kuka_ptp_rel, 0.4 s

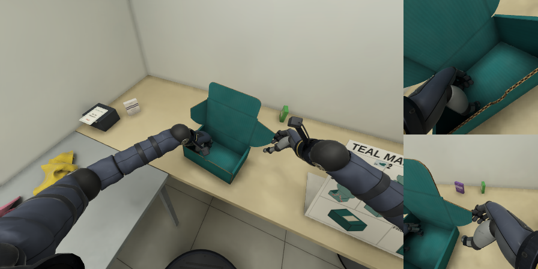R joints 27 56 -40 126 29 -66 98, 518 -197 165, 25 54 -81, 87 -48 -5, 47, tips 15 16 124, 21 78 125, 4 78 125, -13 78 121, -27 80 109. L joints 42 25 -60 87 37 -56 17, 570 47 18, 1 -1 -100, -81 59 -1, 46, tips 15 -16 124, 21 -77 126, 4 -77 125, -13 -78 122, -27 -80 109. Torso joints 735. Base. Head 6 49. Camera 125 8 643, 65 7 -75, 10 -99 0

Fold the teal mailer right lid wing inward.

R: PTP_REL {A1 -3.68, A2 -4.07, A3 -2.73, A4 7.71, A5 -8.86, A6 -7.45, A7 5.16}
R: GRIP(47.0)
L: PTP_REL {A1 0.03, A2 0.02, A3 0.03, A4 -0.20, A5 0.21, A6 0.15, A7 -0.19}
L: GRIP(47.4)
